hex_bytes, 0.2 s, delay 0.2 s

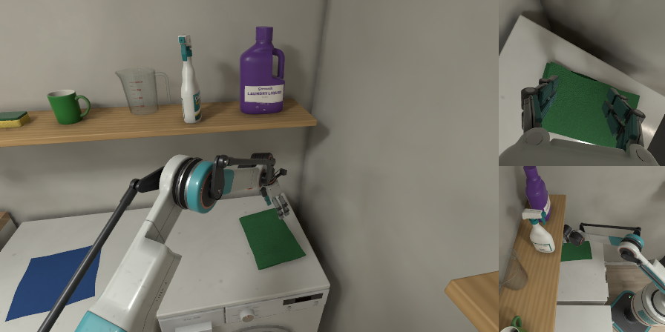R 130 746 875, 30 95 9, 43 -5 -90, 92. Camera 851, 1 52 85, 100 -1 0

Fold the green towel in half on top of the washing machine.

7959BB74E823747888000
